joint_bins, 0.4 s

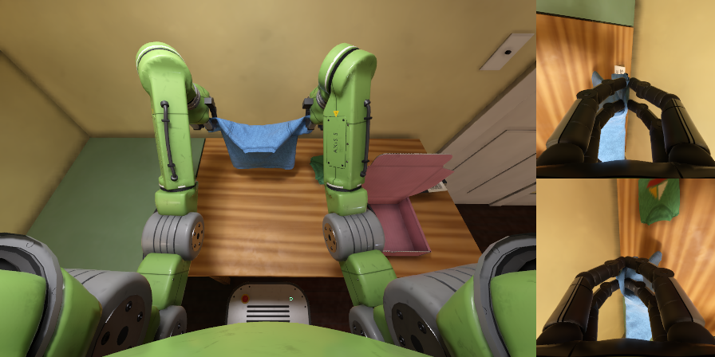R joints -10 -7 85 64 118 143 -50, 578 -138 344, 53 -1 -85, -85 0 -53, 0, tips 18 -5 147, 18 4 147, -18 4 147, -18 -12 147. L joints -3 -8 86 64 54 -142 -122, 578 180 345, 53 0 -85, 85 0 53, 0, tips 19 10 147, 18 -6 147, -18 -7 147, -18 8 147. Torso joints 722. Base. Head 0 57. Camera 103 0 755, 54 0 -84, 0 -100 0

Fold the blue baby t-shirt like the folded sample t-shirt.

130 131 126 127 130 127 128 1 128 128 128 128 128 128 128 128 128 128 128 128 131 133 122 131 131 126 128 0 128 128 128 128 128 128 128 128 128 128 128 128 125 128 128 128 128 128
